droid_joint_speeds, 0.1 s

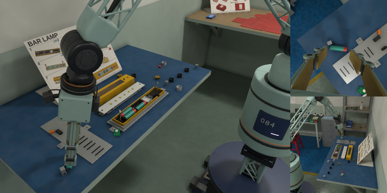R joints 31 45 95 -7 27 21, 793 -483 847, 16 -17 -97, -72 -70 0, 78. Torso joints 47. Base. Camera 1061 3 1408, -66 -49 -58, -60 80 0

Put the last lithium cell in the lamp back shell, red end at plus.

[-0.01, 0.08, 0.04, -0.04, -0.13, 0.05, 0.56, 0.000, 0.000, 0.000, 0.00]
